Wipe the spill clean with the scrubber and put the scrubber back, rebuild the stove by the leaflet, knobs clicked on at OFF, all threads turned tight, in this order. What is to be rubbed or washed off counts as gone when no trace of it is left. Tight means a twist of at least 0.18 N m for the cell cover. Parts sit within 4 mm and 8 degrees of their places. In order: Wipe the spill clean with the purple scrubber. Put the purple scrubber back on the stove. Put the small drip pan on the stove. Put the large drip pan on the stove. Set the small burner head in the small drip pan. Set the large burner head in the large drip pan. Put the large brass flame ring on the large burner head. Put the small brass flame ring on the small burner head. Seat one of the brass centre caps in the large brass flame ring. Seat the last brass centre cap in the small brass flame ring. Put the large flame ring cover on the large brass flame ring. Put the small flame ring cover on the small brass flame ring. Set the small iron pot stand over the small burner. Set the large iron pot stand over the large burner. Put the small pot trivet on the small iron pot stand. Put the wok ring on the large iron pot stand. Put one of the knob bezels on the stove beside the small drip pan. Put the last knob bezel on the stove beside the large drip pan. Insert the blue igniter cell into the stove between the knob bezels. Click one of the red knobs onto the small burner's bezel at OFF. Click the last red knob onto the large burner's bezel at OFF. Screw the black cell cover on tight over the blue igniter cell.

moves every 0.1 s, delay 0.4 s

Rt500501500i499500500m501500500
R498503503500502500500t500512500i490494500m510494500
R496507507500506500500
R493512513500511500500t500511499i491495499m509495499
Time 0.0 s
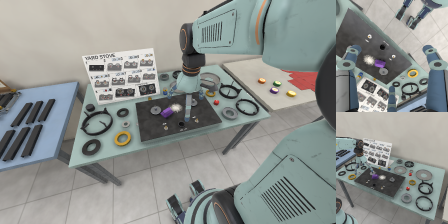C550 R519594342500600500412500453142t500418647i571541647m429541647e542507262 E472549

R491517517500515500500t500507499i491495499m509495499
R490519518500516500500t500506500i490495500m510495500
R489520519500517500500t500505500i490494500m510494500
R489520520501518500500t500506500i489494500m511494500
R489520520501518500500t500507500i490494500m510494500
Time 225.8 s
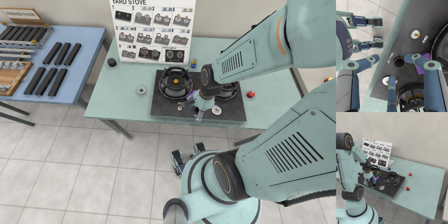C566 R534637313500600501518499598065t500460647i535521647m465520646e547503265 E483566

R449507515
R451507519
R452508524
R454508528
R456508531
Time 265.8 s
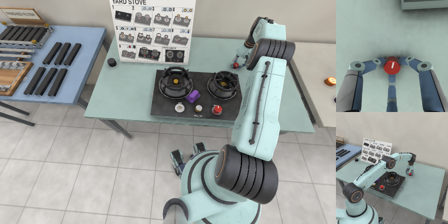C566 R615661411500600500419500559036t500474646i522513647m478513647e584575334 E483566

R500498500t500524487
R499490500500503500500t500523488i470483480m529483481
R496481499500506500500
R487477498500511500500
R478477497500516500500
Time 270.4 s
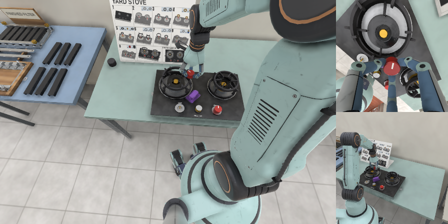C566 R527621355500600500594500534030t500477645i520511646m480511645e542509285 E483566

R488503468500519500500
R489509470499518500500
R490515473499518500500
R492522480500518501500
R495529487500517501500
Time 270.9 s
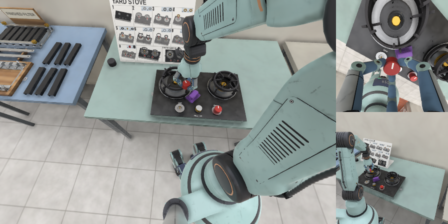C566 R520619337500600501600500498030t500477645i520511646m480511645e544504271 E483566

R498533494500511500500
R500533499
R500526500
R500518500
R500509500
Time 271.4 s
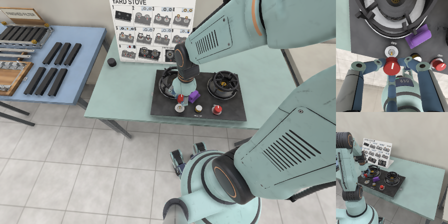C566 R516629324500600500594500465030t500477645i520511646m480511645e544504270 E483566

hold
hold
hold
hold
R500500499500501499500
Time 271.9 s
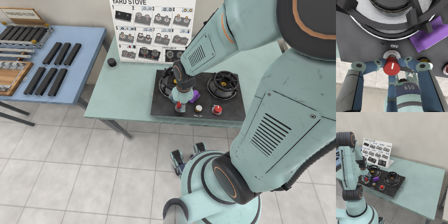C566 R516641324500600500592500462030t500477645i520511646m480511645e539507279 E483566

R501502499500502497500
R501504499500502496500
R500505500
R499505500
R500505500
R500506500
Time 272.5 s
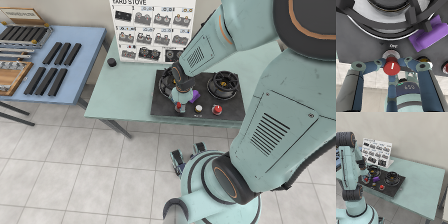C566 R516642323503600500592498460030t500477645i520511646m480511645e539508280 E483566

R500506500
R500505500
R500505500
R500506500
R500506500i471482480m528482481
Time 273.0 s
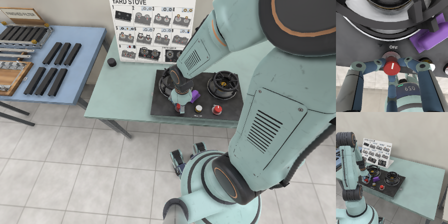C566 R516645323504600500591496460030t500477645i520511646m480511645e537509282 E483566

R500505500
R500500500
hold
hold
hold
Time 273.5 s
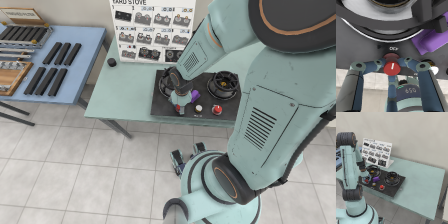C566 R516648324504600500591496460029t500477645i520511645m480511645e536510285 E483566

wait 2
R500501500t500527485i467480475m532479476
R500503500t500535476i459475461m541474462
R500506500t500536475i458475459m542474460
R500509500t500536475
R500512500i458474460
R500514499t500535476i458475459m542475460
R500516499t500535477i458474460
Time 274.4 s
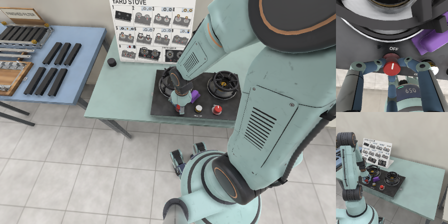C566 R516648324504600501591497460029t500478644i519511645m481511645e536510285 E483566

R501518499
hold
R501516499m541474463
R501510499
R501503499
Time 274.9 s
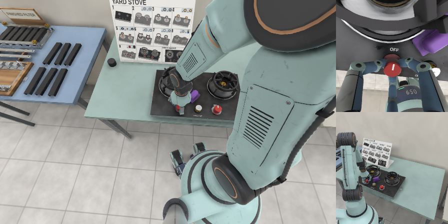C566 R515649324504600501591497459028t500479643i519513644m482513643e535511286 E483566

R501500499
R501498500
hold
hold
Rt500528484i465478473m534479474
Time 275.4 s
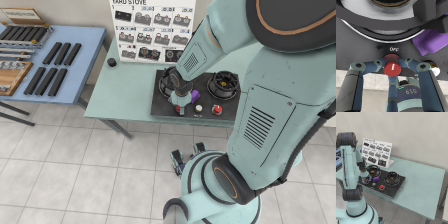C566 R516648323504600501591497459028t500478644i518513644m482513644e536510285 E483566

Rt500510496i486492494m514492494
Rt500499500i501500500m499500500
R500499499t500497500i502501500m498501500
Ri502502499
hold
Rm499501500
hold
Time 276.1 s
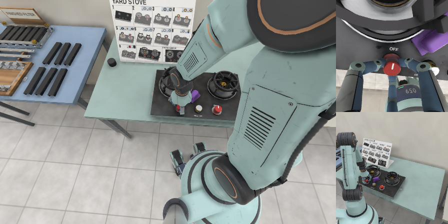C566 R516648323504600500591497460031t500476645i519513646m481512645e536510285 E483566

R500499501
R500492500
R500485500
R500479500m501500500
R500476500i501500500m499500500
R500476500t500498501i503500501m498501501
R500481500t500496501i504500501m496501501
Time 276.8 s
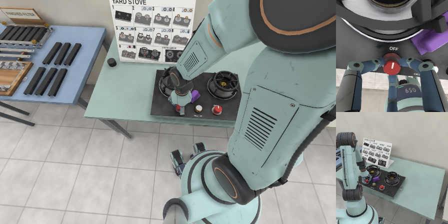C566 R516646323504600500591496460037t500474644i522515645m478514645e536510284 E483566

R500489500t500496502
Ri503501501m497501501
Rt500498501
hold
hold
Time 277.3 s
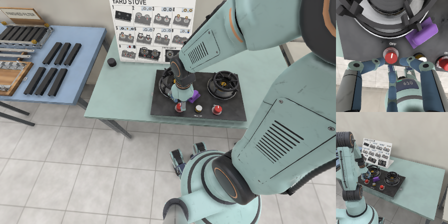C566 R516635323504600501591497460039t500473645i524515645m477515645e541505274 E483566

Rm499500500 B502503500
B505508500
B509513500
B513518500
B516523500
B518527499
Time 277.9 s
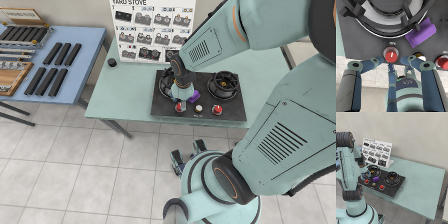C566 R516634323504600500591497460045t500469646i526516646m474516646e541505274 E483566

B521530499
B523533500
B524535500
B524536499
B524536499
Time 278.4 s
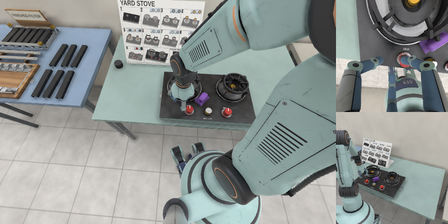C566 R516634323504600500591497460046t500469646i526516646m473516646e543505273 E483566

B524535500
B524534500
B522532499
B520529499
B517525500
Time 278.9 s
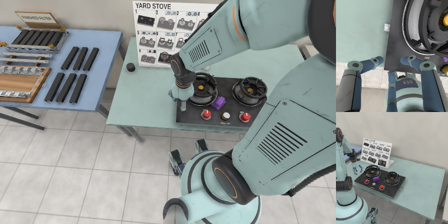C566 R516634323504600500591497460046t500469646i526516646m473516646e544505273 E483566

B514520500
B511516500
B507511500
B504506500
hold
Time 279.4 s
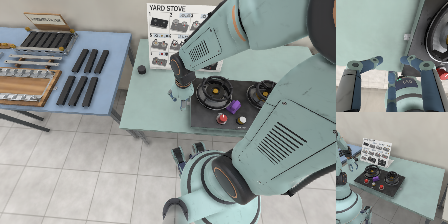C566 R516634323504600500591496460046t500469646i526516646m473516646e543505273 E483566

hold
hold
hold
hold
R493502510500498500500t500487500i511506500m489506500
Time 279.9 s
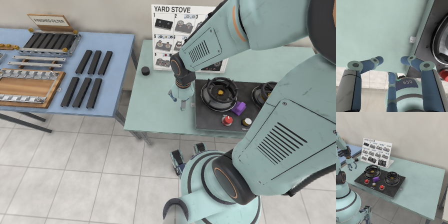C566 R516634323504600500591496460046t500469646i526516646m473516646e541505274 E483566

R484503521500495500500
R476505532499493500500
R472506538500492501500
R469506541500491501500
R468506542500491501500
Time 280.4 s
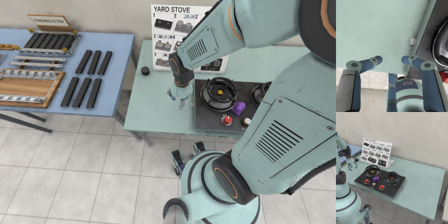C566 R514634326504600500592496462057t500463647i531518647m469518647e540506275 E483566

R469506542500491501500
R469506543500491501500
R469506542501491501500
R468507542501491501500
R469506542500491501500
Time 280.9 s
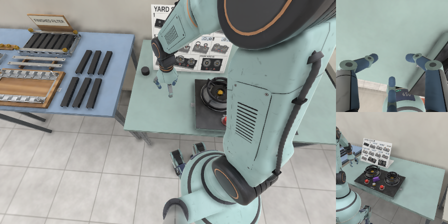C566 R497637347503600499597497477071t500456646i537522646m462522646e531514291 E483566

R469506542500491501500
R469506542501491502500
R469507542501491502500
R469508542501491501500
R471510540501491501500
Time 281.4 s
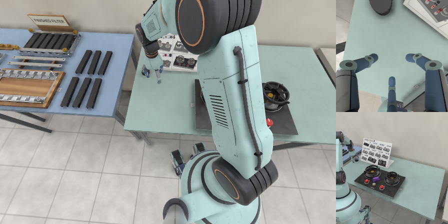C566 R480641370502600499600497494071t500456646i537522646m462522646e520530307 E483566

R477514531501493501500
R484517521501495501500
R491517512501496501500
R497513505
R500507501
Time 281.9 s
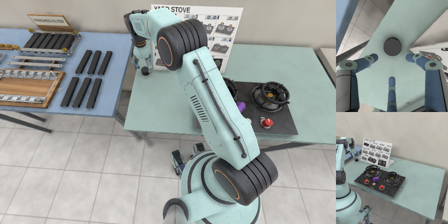C566 R464646392501600499599499511071t500456646i537522646m462522646e509555321 E483566

R500502500
hold
hold
hold
R501504500
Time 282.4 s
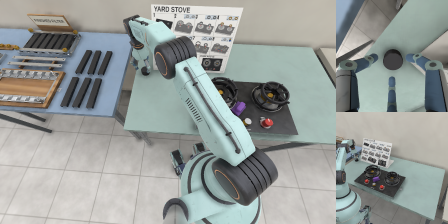C566 R460652396500600500599500516071t500456646i537522646m462522646e506569325 E483566

R502509500
R502515500
R501517500
R500513501
R500506501
R500502500
hold
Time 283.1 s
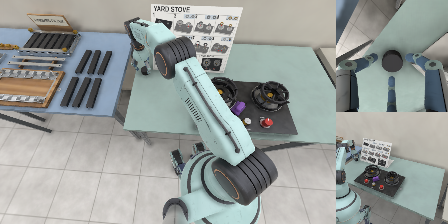C566 R461656396500600500599500516071t500456646i537522646m462522646e506570326 E483566

R500500500
hold
Rt500506500i495497500m505497500
Rt500512500i490494500m510494500
Rt500512500i490494500m510494500
Rt500512500i490494500m510494500
Rt500502500i499499500m501499500
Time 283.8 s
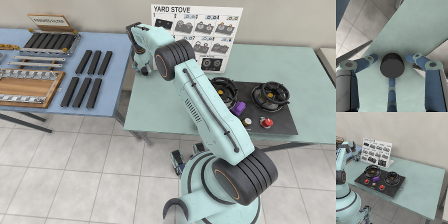C566 R461660396500600500599500516071t500456646i537522646m462522646e506572326 E483566

Rt500507497i490494496m510494496
Rt500515494i480488491m521488491
Rt500521491i473485486m527485486
R500498500i474486487m526486487
R500488498500497500500
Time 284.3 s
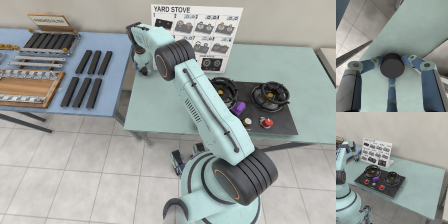C566 R461660397500600500599500516049t500468647i528516647m471516647e506572326 E483566

R500477493500494500500m525486488
R501473478500489500500
R502475463500484500500
R504481454499482500500
R508487451499481499500
R513490451499481499500
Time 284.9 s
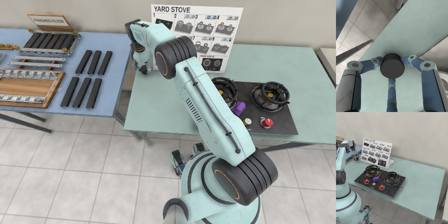C566 R461655395500600500598500520046t500470646i527515646m473516646e506567325 E483566

R518490453499482500500
R523490454499481500500
R527491456499481499500
R530491459499481499500
R533491462499482500500
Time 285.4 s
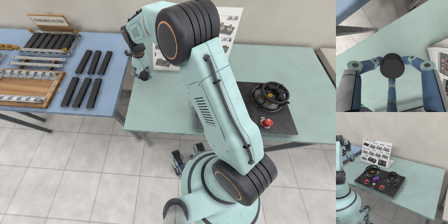C566 R465645372500600501586499551046t500470646i527515646m473516646e511539311 E483566

R537492465499482500500
R539492467499482499500
R541492469499482499500
R543492471499481499500
R544493473499481499500
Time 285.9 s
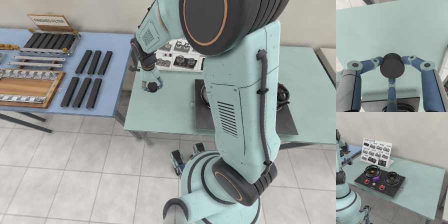C566 R480640348500600501562499578046t500470646i527515646m473516646e522520296 E483566

R545493476499482499500
R546493478499482499500
R547493478499481499500
R547494480500481499500
R548494482500482499500
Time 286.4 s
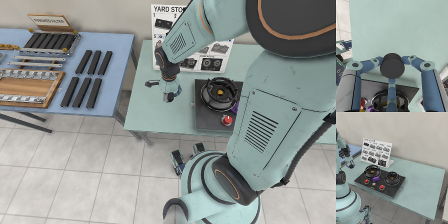C566 R503636332500600501531499595046t500470646i527515646m473516646e536509282 E483566

R548494483499482499500
R549494484499482499500
R550494485500481499500
R550494486500481499500
R551494488499481499500
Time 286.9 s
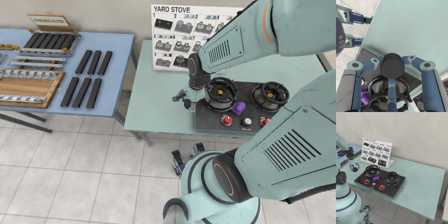C566 R529632320500600501496499600046t500470646i527515646m473516646e546503266 E483566

R551495489499482499500
R552496490499482499500
R552497490500481499500
R552499492500481499500
R552502492499482498500
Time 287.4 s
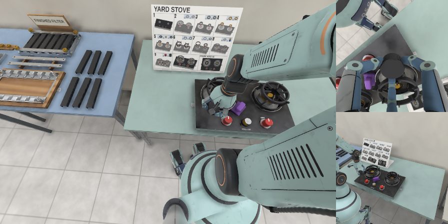C566 R556629312499600501461499592046t500470646i527515646m473516646e546501255 E483566

R551506492499482498500
R547511492500483499500
R538518494500485499500
R526522496500487499500
R514520499500492499500
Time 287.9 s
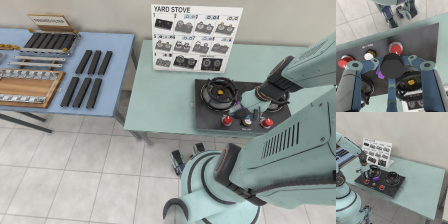C566 R584628307499600501431499573046t500470646i527515646m473516646e546502261 E483566

R506515500500496499500t500519493i474487488m526487488
R502508500500498499500
hold
hold
hold
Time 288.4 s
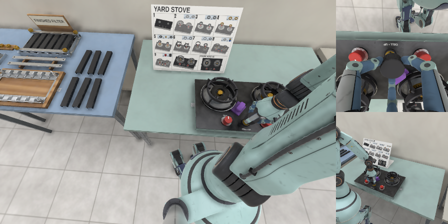C566 R601637304499600501415499553046t500470646i527515646m473516646e558505274 E483566

hold
R500501500
R501502501
R502504501
R501505500
R500505500
R500505500
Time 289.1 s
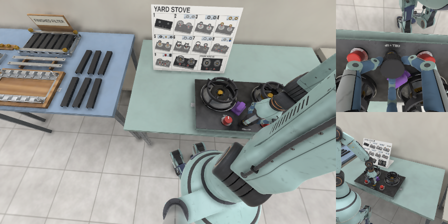C566 R602640304500600501414499551046t500470646i527516646m473516646e560506276 E483566

R500506500
R500506500
R500505500
R500505500
R500506500
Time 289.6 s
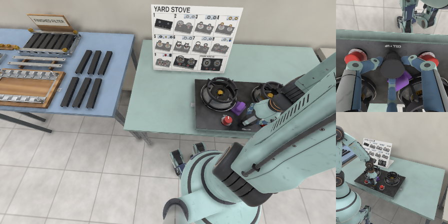C566 R602642304500600501414499551046t500470646i527516646m473516646e562506278 E483566

R500506500
R500506500
R500505500
R500504501i473488487
R500500500
